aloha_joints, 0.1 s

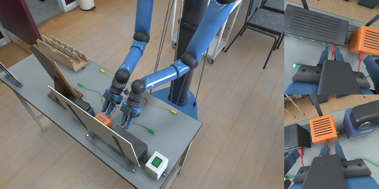R joints -18 12 80 -18 -54 28, 636 -91 79, 66 -4 -75, -7 -100 0, 24. L joints -22 17 75 -17 -61 30, 638 51 78, 58 4 -82, 6 -100 0, 24. Torso joints 737. Base. Camera 1048 477 1035, -51 -39 -77, -60 80 -1
[-0.384, 0.303, 1.307, -0.290, -1.061, 0.518, 0.25, -0.318, 0.207, 1.397, -0.312, -0.942, 0.486, 0.25, 0.737, 0.000, 0.000, 0.000]

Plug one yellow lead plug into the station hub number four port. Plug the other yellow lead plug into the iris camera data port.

[-0.395, 0.263, 1.393, -0.365, -1.156, 0.666, 0.35, -0.289, 0.161, 1.489, -0.374, -1.030, 0.603, 0.35, 0.737, 0.000, 0.000, 0.000]
